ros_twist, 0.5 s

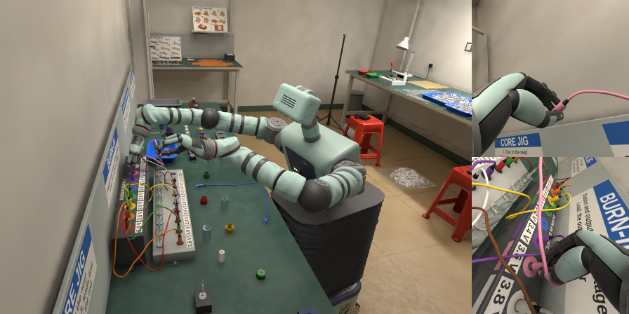R 785 -250 149, 24 -11 -96, 53 85 3, 4, tips 13 30 104, 20 47 106, 5 46 105. L 754 84 353, 89 -26 -37, -44 -35 -83, 7, tips 13 -28 104, 20 -48 105, 6 -47 105. Base. Camera 946 884 747, -42 -79 -45, -89 45 5

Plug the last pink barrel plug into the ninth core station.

right_twist: {linear: {x: -0.011, y: -0.006, z: -0.006}, angular: {x: 0.12, y: -0.25, z: 0.00}}
right_gripper: {position: 0.000}
right_thumb: {thumb_x: 0.000, thumb_y: 0.000, thumb_z: 0.000}
right_index: {index_x: 0.000, index_y: 0.000, index_z: 0.000}
right_middle: {middle_x: 0.000, middle_y: 0.000, middle_z: 0.000}
left_twist: {linear: {x: -0.001, y: 0.000, z: 0.000}, angular: {x: 0.00, y: 0.00, z: 0.00}}
left_gripper: {position: 0.000}
left_thumb: {thumb_x: 0.000, thumb_y: 0.000, thumb_z: 0.000}
left_index: {index_x: 0.000, index_y: 0.000, index_z: 0.000}
left_middle: {middle_x: 0.000, middle_y: 0.000, middle_z: 0.000}
cmd_vel: {linear: {x: 0.000, y: 0.000}, angular: {z: 0.000}}
